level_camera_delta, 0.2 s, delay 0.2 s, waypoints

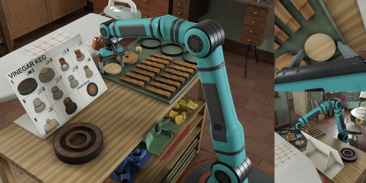R -133 911 1428, 0 100 0, -85 0 -52, 110. Camera 938, 0 60 80, 100 0 0

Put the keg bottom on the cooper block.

R500500500500500500475
